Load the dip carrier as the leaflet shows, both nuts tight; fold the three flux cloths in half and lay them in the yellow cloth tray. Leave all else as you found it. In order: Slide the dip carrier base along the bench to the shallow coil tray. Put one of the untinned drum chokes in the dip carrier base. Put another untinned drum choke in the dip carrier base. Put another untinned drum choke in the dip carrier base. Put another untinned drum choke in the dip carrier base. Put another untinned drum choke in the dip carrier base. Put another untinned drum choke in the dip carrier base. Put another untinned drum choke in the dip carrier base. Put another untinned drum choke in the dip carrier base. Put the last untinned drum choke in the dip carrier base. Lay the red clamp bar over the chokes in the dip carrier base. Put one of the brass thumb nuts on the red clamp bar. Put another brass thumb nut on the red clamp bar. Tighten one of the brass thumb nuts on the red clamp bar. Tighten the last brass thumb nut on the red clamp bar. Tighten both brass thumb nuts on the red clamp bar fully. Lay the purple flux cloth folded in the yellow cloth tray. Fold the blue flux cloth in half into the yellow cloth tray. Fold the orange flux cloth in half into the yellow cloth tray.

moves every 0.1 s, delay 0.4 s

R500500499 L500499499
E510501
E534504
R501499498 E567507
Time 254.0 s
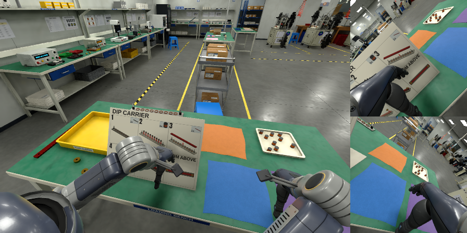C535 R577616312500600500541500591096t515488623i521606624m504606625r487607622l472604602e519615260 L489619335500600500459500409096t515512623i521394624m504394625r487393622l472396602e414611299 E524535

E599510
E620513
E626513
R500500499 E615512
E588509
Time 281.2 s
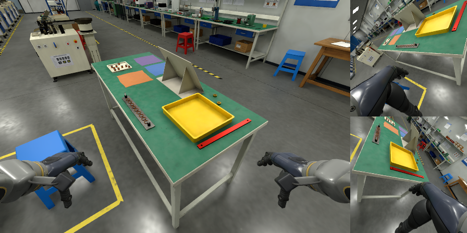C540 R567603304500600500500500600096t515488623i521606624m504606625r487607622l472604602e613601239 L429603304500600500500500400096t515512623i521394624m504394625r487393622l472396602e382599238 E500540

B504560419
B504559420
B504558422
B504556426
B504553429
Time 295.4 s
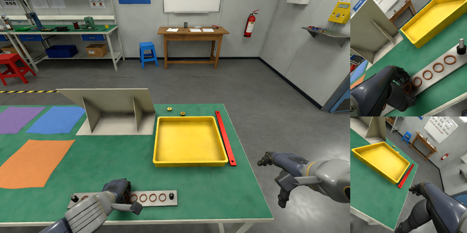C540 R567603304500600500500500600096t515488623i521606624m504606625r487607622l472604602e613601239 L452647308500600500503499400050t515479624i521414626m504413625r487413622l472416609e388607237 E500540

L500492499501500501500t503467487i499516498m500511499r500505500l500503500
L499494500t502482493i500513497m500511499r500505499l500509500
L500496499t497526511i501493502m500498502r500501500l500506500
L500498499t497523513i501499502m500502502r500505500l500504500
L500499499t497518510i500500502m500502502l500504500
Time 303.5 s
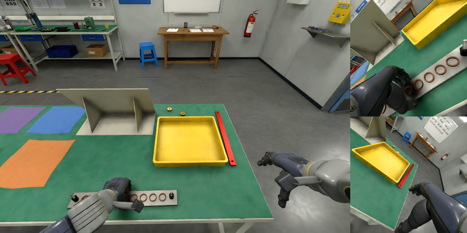C540 R568603304500600500500500600096t515488623i521606624m504606625r487607622l472604602e613601239 L452647311500600502503502400050t515487624i521422625m504421625r488422622l473424609e388608238 E500540

L499500506i499517497m500508498r500504499
L500500507
L500500507
L499500507
L499500507
L499500507
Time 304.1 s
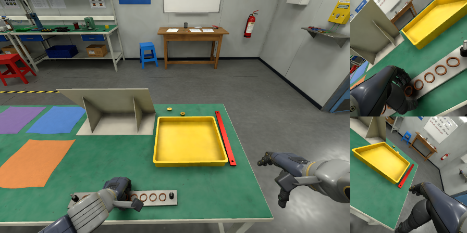C540 R568602304500600500500500600096t515488623i521606624m504606625r487607622l472604602e613601240 L452647311500600501503501400050t515488624i521423625m504422625r488423621l473424609e388608239 E500540

hold
L499500506
hold
hold
hold
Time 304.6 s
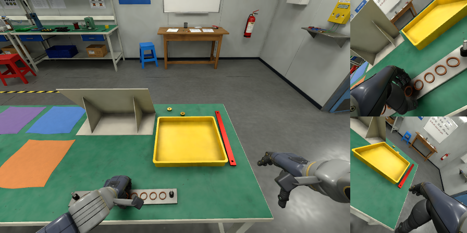C540 R567603304500600500500500600096t515488623i521606624m504606625r487607622l472604602e613601240 L452647313500600502503502400050t515488624i521423625m504422625r488423621l473424609e389609240 E500540

Lt504457487
hold
hold
L500500499500500500500
hold
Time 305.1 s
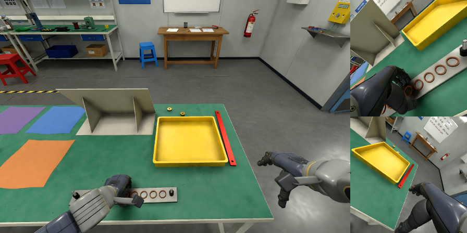C540 R567603304500600500500500600096t515488623i521606624m504606625r487607622l472604602e613601239 L452647313500600502503502400050t515487624i521422625m504422625r488422621l473424609e389609240 E500540

Lt504460488i500520496m500511498
hold
Lt503466491i500518497m500509498r500504500
Lt501485498i500508499m500504499r500502500
Lt500501500i499500500m500499500r500499500l500499500
Lt500502500i500498500m500498500r500498500l500498500
Lt500503500i500497500m500497500r500497500l500496500
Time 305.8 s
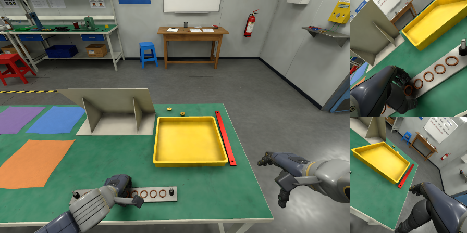C540 R568603304500600500500500600096t515488623i521606624m504606625r487607622l472604602e613601239 L452647313500600502503502400050t516485624i521421626m504420625r487421621l473424609e389609240 E500540

Lt500503500i500496500m500496500r500496500l500495500
Lt500509500i500493500m500493500r500493500l501492500
Li500496500m500497500r500496500
Lt499506500i500499500m501500500l500497500
Li500502500m500502500l499497500
Lt499500500l499498500
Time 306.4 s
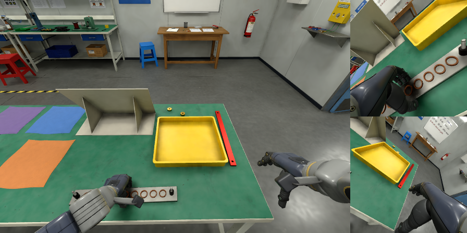C540 R568603304500600500500500600096t515488623i521606624m504606625r487607622l472604602e613601239 L452647313500600502503502400058t516489624i521416626m504416625r487417621l473419609e389609240 E500540

Lt499499500
hold
Lt499498500
Lt499497500
hold
Lt499497500
Lt500497500
R496500500 L499497500t500497500
R492502500 L498494501501500500500t500497500
R487503501e505493510 L496491500t500499500
R481504502e510485514 L495487499500500500500t500501500
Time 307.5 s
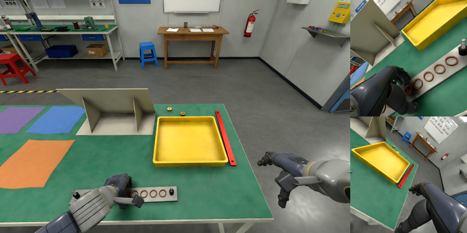C540 R568603304500600500500500600096t515488623i521606624m504606625r487607622l472604602e613601239 L452647313500600502503502400064t514493624i521414626m504414625r487413621l472412609e389609240 E500540

R476505503e509483522 L495482499
R472507504500499500500e509479529 L494480499499500500500
R470508504e505481537 L491480499
R470508504e497489543 L489481499
R470507505e491492546 L485484499
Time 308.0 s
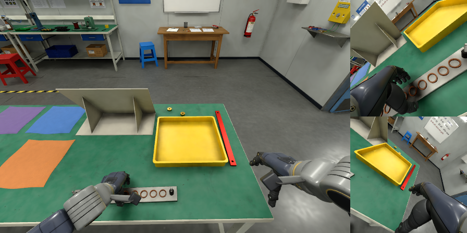C540 R561604305500600500500500600096t515488623i521606624m504606625r487607622l472604602e616598244 L450642313500600502503502400062t515491624i521414626m504414625r487413621l472412609e388608240 E500540

R470507505e491484545 L482488499
R470507504500499500500e487483544 L480489498
R470508504e481492541 L480488498
R470508504e479490540 L480490498
R470507504e477487539 L479492499
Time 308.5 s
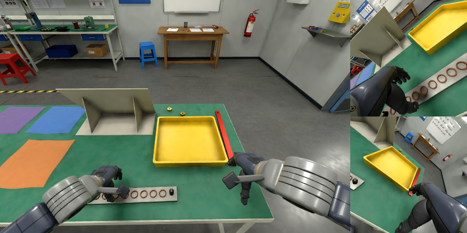C540 R544609308500600500499500600096t515488623i521606624m504606625r487607622l472604602e616589265 L444633313500600501503501400062t515492624i521414626m504415625r487413621l472412609e386605239 E500540

R470507505e474492536 L478495499
R470508505e471499531 L478498498
R471508504500499501500 L478500498
R471507504 L477500498
R471509503 L478500498
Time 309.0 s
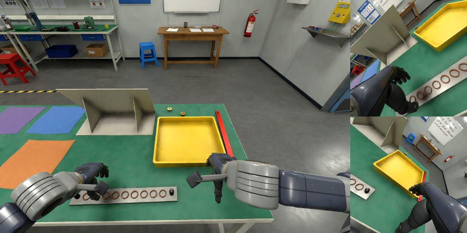C540 R528613311501600500498500600096t515488623i521606624m504606625r487607622l472604602e605582288 L433628313500600501503501400062t515492624i521414626m504415625r487413621l472412609e382598230 E500540

R472512502 L478500498e493474486
R474514500 L478500498e482443491
R475516498 L478500498e481428495
R478515498e477505508 L481500498e490440498
R481512498e481503506 L484500498e496458500
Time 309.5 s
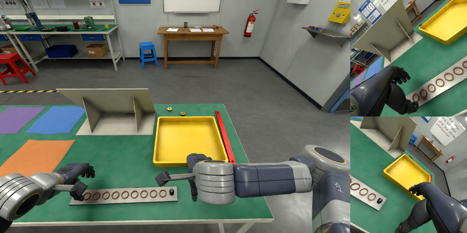C540 R511618314500600500497500600096t515488623i521606624m504606625r487607622l472604602e589583302 L420628312501600501503501400062t515492624i521414626m504415625r487413621l472412609e383593219 E500540

R486509499 L488499499e498472501
R491507499 L492499499e499481500
R496503499 L496499499e500489502
Le500497501
R501500499
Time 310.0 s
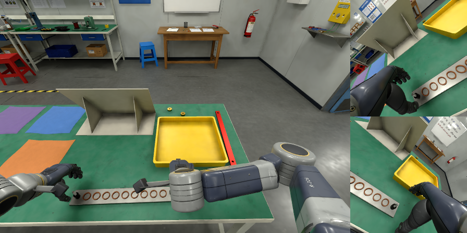C540 R499626314500600500497500600096t515488623i521606624m504606625r487607622l472604602e575586307 L409628312500600501503501400062t515492624i521414626m504415625r487413621l472412609e376563215 E500540

L501499499
hold
hold
hold
L502500499
R502499499
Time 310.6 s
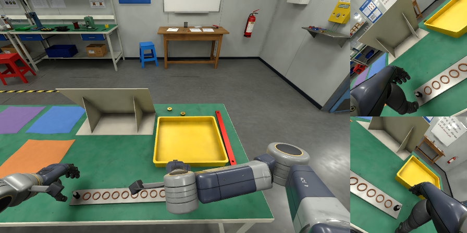C540 R497628314500600500497500600096t515488623i521606624m504606625r487607622l472604602e572587308 L408628312501600501503501400062t515492624i521414626m504415625r487413621l472412609e376557215 E500540

L502499499
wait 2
R500501499t500506501i500494501m500493500r500493500l500495503 L501500499t500493500i500506500m500507500r500507500l500507500
R500502499t500512501i500488501m500488500r500488500l500491505 L501502499t500488500i500511500m500512500r500512500l500512500
R500504499t500512501i500487501m500488500r500488500l500491504 L500503498t500488500i500511500m500512500r500512500l500511500e500498503
R500505500t500513500i500488500m500488500r500488500l501490504 L500504498499500501500t501496500i500502500m500501500r500506500l500504500e498495504
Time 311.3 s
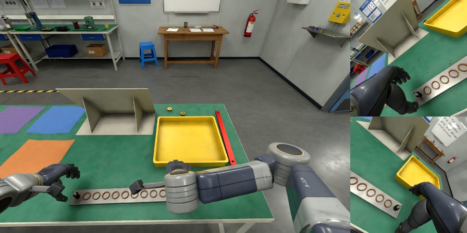C540 R497627314500600500497500600096t515488623i521606624m504606625r487607622l472604602e573587308 L408628312501600501503501400062t515492624i521414626m504415625r487413621l472412609e376558215 E500540

R499506500t500512500i500489500m500488500r500488500l501492503 L500506499t501485497i500508498m500503499r500504500l500503500e498497507
R499507499t500512500i500489500m500488500r500488500l500487502 L500507499t500498500i500504500m500503500e498495505
R499507499t500512500i500489500m500488500r500488500l500486501 L499507499t500492498i500507499m500505499e499497505
R499507499t500511500i500488500m500488500r500488500l500489500 L500507498500499500500t500504501i500499500m500502500e499498505
R499508499t500509500i500495500m500495500r500495500l500498499 L500507498t500503501i500499500e499498505
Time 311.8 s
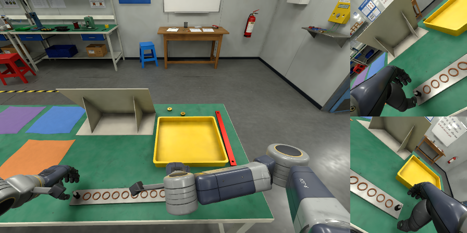C540 R496630314500600500497500600071t515504624i521589626m504591625r488591622l472592608e572588308 L408630311500600500503500400041t515480624i521424626m504425625r487426622l472424610e376557216 E500540

R499508499500499500500t500502500i500495500m500495500r500495500l500497500 L500507498e499498505
R499507499t500502500m500497500l500497500 L500506499e499503502
R500507499i500497500m500498500 L500507499
R501508499t501510498i500494499m500497499 L501507499
R501508499t500502500i500499500m500499500 L501507499
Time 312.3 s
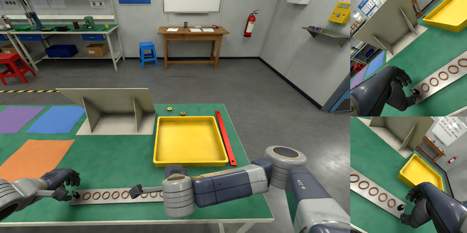C540 R495634314500600500497500600039t515520624i521574626m504575625r488575622l472577609e572590307 L407634311500600500504500400033t515477624i521429625m504429625r487428621l472426609e375555219 E500540

R501508499i500501500 L501507499
R501507500 L501507499
R501507500 L501507499
R501508499t500499500 L500507499
R501507499 L501506499
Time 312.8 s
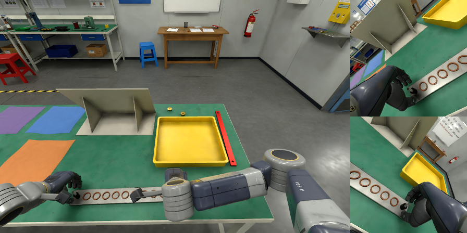C540 R495639314500600500496500600030t516525624i521569625m504571625r488572622l472574609e572591306 L407639311500600500504500400034t515478624i521429625m504429625r487428621l472426609e375559219 E500540

R501505499 L501505499
R501504499 L500504499
R501503499
L501500499
hold
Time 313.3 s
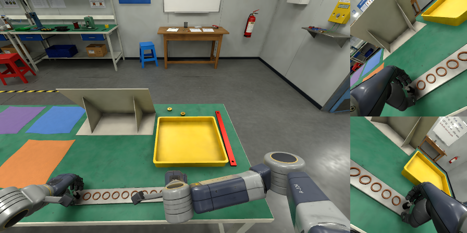C540 R495643314500600500496500600034t515522624i521571625m504571625r488572622l472574609e573593305 L407643311500600500504500400034t515478624i521429625m504429625r487428621l472426609e375563219 E500540

hold
R500499499500501500500t500505500i500495500m500495500r500495500l500495500e497497503 L501500499t500495500i500504500m500504500r500505500l500505500
L501500500499501500500
Rt500505500i500494500m500495500r500495500l500495500 Lt500495500i500504500m500504500r500505500l500505500
R501499499t500504500i500494500m500495500r500495500l500495500 L501499500500500500500t500495500i500504500m500504500r500505500l500505500
Rt500504500i500494500m500495500r500495500l500495500 Lt500496500i500504500m500504500r500505500l500506500
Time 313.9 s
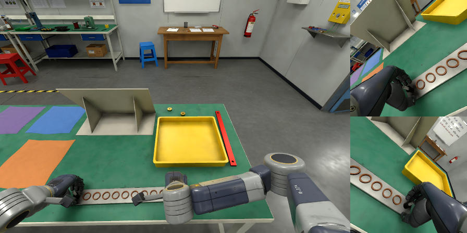C540 R495644314500600500496500600034t515522624i521571625m504571625r488572622l472574609e573594305 L407644311500600500504500400034t515478624i521429625m504429625r487428621l472426609e375565219 E500540

Rt500504500i500494500m500495500r500495500l500494500 Lt500496500i500504500m500504500r500505500l500506500
Rt500504500i500499500m500499500r500495500l500494500 Lt500496500i500504500m500504500r500505500l501506500
Rt500504500i500500499r500495500l500494500 Lt500496500i500504500m500504500r500505500l501506500
Rt500504500r500494500l500494500 Lt500495500i500504500m500504500r500505500l500506500
Rt500505500r500494500l500494500 Lt500501500i500504500m500504500r500505500l500506500
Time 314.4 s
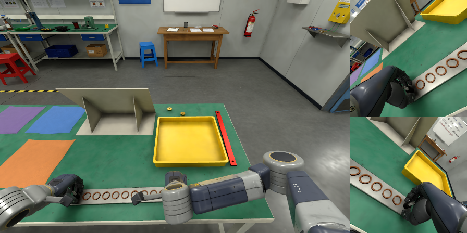C540 R495644314500600500497500600019t515529624i521563626m504564626r488564622l472566609e572593305 L407644311500600499503499400020t515470624i521435625m504435625r487436622l472434609e374564220 E500540

Rt499505500r500494500l501494500 Li500505500m500499500r500505500l500505500
Rt499505500r500495500 Lt501489497i500504499m500502499r500501500l500499500
R501499499t500507498i500496499m500496499r500503500l500504500 L501499498t502474490i499510495m500506497
R501498499t502520491i499488496m500492497 L501498498t503471488i499512494m501508497
R501497500t504532483i499481493m500488495 L500496499t502475489i499513494
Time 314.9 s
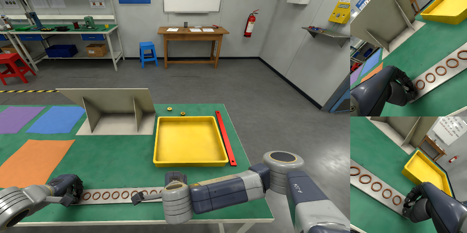C540 R495644314500600500497500600013t516535624i521563625m504564626r488556622l472557610e572593305 L407644311500600499503499400012t515467625i521440626m504440626r487444622l472444610e375564219 E500540

R501495500t504534481i499480492m501488494 L500494500t503473488i499515494m501510496
R501493500t504533482m501487494 L501492500t503470486i499517493m500511495
R501491499t504532483r500499500l501499500 L501491499t503467483i499519491m500512494
R501490499i497480492m501486494 L501490499m501513494
R502491499 L500489499i497520492m502515494r500502500l500501500
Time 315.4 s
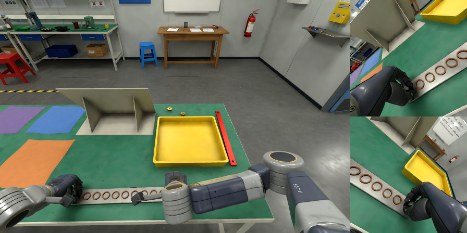C540 R495643314500600499497501600008t516539624i521562625m503563626r488556622l472558610e572593305 L407644311500600499503499400008t516463624i521441625m504439625r487445622l472443610e375563219 E500540

R502492499501500500500 L500490499501500500500t503474486i497509496m503522489
R502492499 L500492499t503476488i497510495m502522489l500502500
L500494499501499501500t505472485i498511495m501521491
R503495499 L500494499
hold
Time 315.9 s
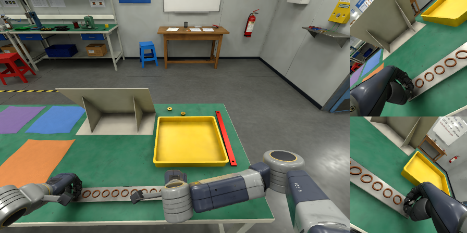C540 R495641314500600499497501600007t516541623i521562625m503563626r488556622l473558610e572592305 L407641311500600499503499400000t516456622i523449622m503434628r487445622l472443610e375561219 E500540

R502496499 Lr500501500l501501500
Rt504530484m502485493 Lm502521490
Lt504473485m502522490
hold
hold
